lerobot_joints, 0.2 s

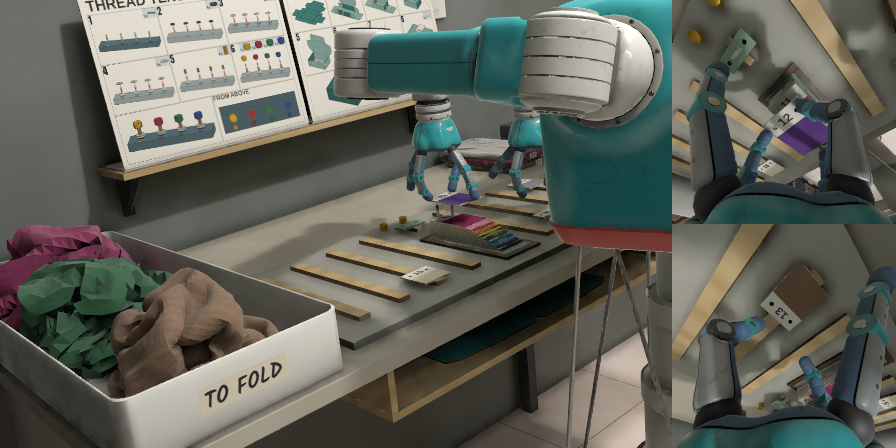R joints 71 61 -74 133 80 -84 8, 329 -204 75, 1 -1 -100, 20 98 0, 58, tips 0 -36 123, 94 0 110, 0 36 123, -96 0 108. L joints 95 12 -82 73 -86 81 -23, 439 -65 99, 0 -1 -100, -21 -98 1, 42, tips 0 26 123, 75 0 122, 0 -29 123, -77 0 121. Torso joints 413. Base. Camera -318 1101 456, 63 -73 -27, -77 -62 -13
{"right_j1.pos": 71.3, "right_j2.pos": 60.8, "right_j3.pos": -74.1, "right_j4.pos": 132.6, "right_j5.pos": 80.3, "right_j6.pos": -84.1, "right_j7.pos": 8.1, "right_grip.pos": 46, "right_thumb_x.pos": 0.0, "right_thumb_y.pos": -35.6, "right_thumb_z.pos": 122.7, "right_index_x.pos": 94.1, "right_index_y.pos": 0.0, "right_index_z.pos": 110.4, "right_middle_x.pos": 0.0, "right_middle_y.pos": 35.5, "right_middle_z.pos": 122.8, "right_ring_x.pos": -96.2, "right_ring_y.pos": 0.0, "right_ring_z.pos": 108.4, "left_j1.pos": 95.5, "left_j2.pos": 12.0, "left_j3.pos": -82.4, "left_j4.pos": 72.9, "left_j5.pos": -85.6, "left_j6.pos": 80.6, "left_j7.pos": -23.2, "left_grip.pos": 33, "left_thumb_x.pos": 0.0, "left_thumb_y.pos": 26.0, "left_thumb_z.pos": 122.5, "left_index_x.pos": 75.0, "left_index_y.pos": 0.0, "left_index_z.pos": 121.9, "left_middle_x.pos": 0.0, "left_middle_y.pos": -29.1, "left_middle_z.pos": 122.7, "left_ring_x.pos": -76.6, "left_ring_y.pos": 0.0, "left_ring_z.pos": 121.0, "t1.pos": 413.2, "forward.pos": 0.0, "left.pos": 0.0, "turn_left.pos": 0.0}

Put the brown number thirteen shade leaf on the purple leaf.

{"right_j1.pos": 68.8, "right_j2.pos": 62.8, "right_j3.pos": -75.2, "right_j4.pos": 134.5, "right_j5.pos": 77.7, "right_j6.pos": -82.9, "right_j7.pos": 7.8, "right_grip.pos": 46, "right_thumb_x.pos": 0.0, "right_thumb_y.pos": -35.1, "right_thumb_z.pos": 122.7, "right_index_x.pos": 96.5, "right_index_y.pos": 0.0, "right_index_z.pos": 108.2, "right_middle_x.pos": 0.0, "right_middle_y.pos": 36.0, "right_middle_z.pos": 123.1, "right_ring_x.pos": -96.2, "right_ring_y.pos": 0.0, "right_ring_z.pos": 108.4, "left_j1.pos": 95.0, "left_j2.pos": 11.4, "left_j3.pos": -82.7, "left_j4.pos": 72.6, "left_j5.pos": -86.0, "left_j6.pos": 80.0, "left_j7.pos": -23.1, "left_grip.pos": 21, "left_thumb_x.pos": 0.0, "left_thumb_y.pos": 13.0, "left_thumb_z.pos": 116.9, "left_index_x.pos": 75.7, "left_index_y.pos": 0.0, "left_index_z.pos": 122.0, "left_middle_x.pos": 0.0, "left_middle_y.pos": -9.2, "left_middle_z.pos": 114.7, "left_ring_x.pos": -76.9, "left_ring_y.pos": 0.0, "left_ring_z.pos": 120.9, "t1.pos": 413.2, "forward.pos": 0.0, "left.pos": 0.0, "turn_left.pos": 0.0}
